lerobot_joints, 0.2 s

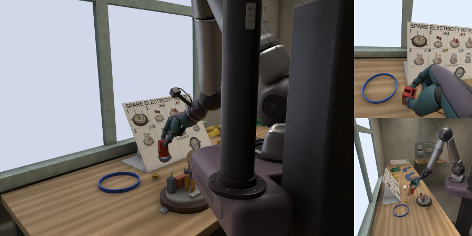R joints -39 32 -29 134 -41 -43 70, 447 187 164, 4 50 -86, 99 9 10, 8, tips 15 31 124, 16 64 125, 6 45 63, -10 42 56, -22 42 51. Torso joints 734. Base. Camera -419 323 439, 96 -20 -21, -21 -98 -2
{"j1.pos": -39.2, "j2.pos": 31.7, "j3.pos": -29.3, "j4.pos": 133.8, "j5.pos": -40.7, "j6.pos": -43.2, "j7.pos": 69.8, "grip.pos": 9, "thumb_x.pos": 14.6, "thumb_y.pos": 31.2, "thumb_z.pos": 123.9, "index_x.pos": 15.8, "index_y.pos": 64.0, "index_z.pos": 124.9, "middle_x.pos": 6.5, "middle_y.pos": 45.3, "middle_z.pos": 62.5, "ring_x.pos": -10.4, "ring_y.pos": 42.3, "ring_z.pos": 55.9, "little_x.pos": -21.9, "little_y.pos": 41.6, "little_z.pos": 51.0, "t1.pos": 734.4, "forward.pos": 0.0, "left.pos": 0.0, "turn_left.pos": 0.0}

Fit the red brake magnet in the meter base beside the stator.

{"j1.pos": -26.5, "j2.pos": 26.3, "j3.pos": -34.5, "j4.pos": 137.4, "j5.pos": -73.3, "j6.pos": -54.9, "j7.pos": 71.9, "grip.pos": 0, "thumb_x.pos": 18.6, "thumb_y.pos": 55.2, "thumb_z.pos": 114.9, "index_x.pos": 19.1, "index_y.pos": 41.9, "index_z.pos": 116.5, "middle_x.pos": 6.5, "middle_y.pos": 44.5, "middle_z.pos": 63.3, "ring_x.pos": -10.7, "ring_y.pos": 42.5, "ring_z.pos": 55.6, "little_x.pos": -21.5, "little_y.pos": 41.6, "little_z.pos": 51.0, "t1.pos": 733.6, "forward.pos": 0.0, "left.pos": -0.1, "turn_left.pos": 0.0}
